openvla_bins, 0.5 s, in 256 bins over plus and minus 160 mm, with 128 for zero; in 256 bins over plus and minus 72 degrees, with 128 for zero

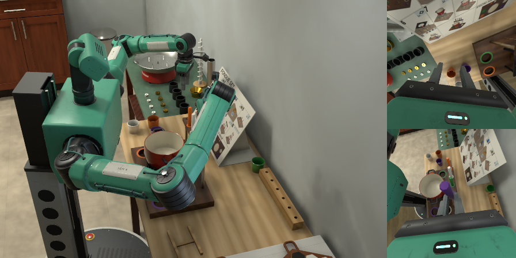R 48 -54 1639, -19 26 95, 96 -15 23, 13. L -39 -204 2098, -2 82 58, -29 55 -78, 44. Base. Camera 1309, 2 -81 -58

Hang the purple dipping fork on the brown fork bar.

123 119 144 128 128 128 1 128 128 128 128 128 128 102 128 128 128
